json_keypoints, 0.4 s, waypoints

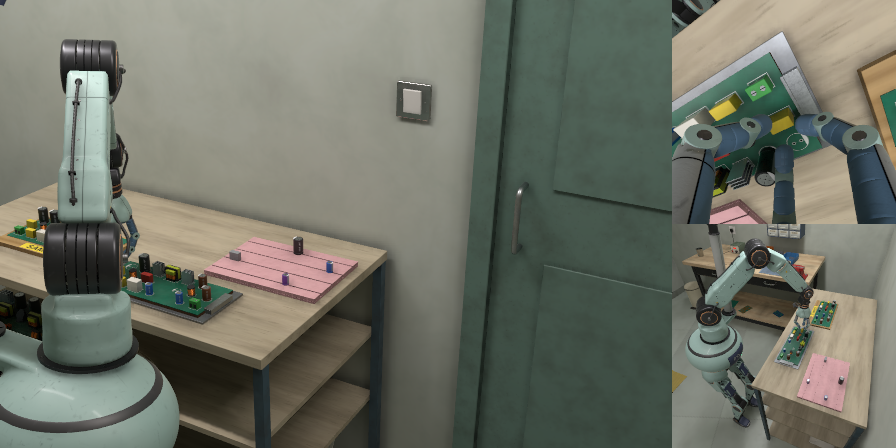R 394 327 62, -1 -2 -100, 86 50 -2, 25, tips 0 -21 146, 18 10 146, -17 10 146. Base. Camera -924 -955 918, 81 43 -40, 47 -88 1
{"arm": {"points": [395.2, 329.0, 182.2, 374.3, 315.6, 62.6, 413.1, 338.2, 61.8], "thumb": [0.0, -20.8, 146.5], "index": [17.7, 10.2, 146.5], "middle": [-17.3, 10.3, 146.2]}, "base": [0.0, 0.0, 0.000]}

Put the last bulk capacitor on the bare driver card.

{"arm": {"points": [444.1, 279.1, 220.6, 420.6, 264.1, 101.2, 464.5, 289.7, 100.2], "thumb": [0.0, -23.6, 146.4], "index": [20.4, 12.1, 146.3], "middle": [-20.3, 12.3, 146.1]}}
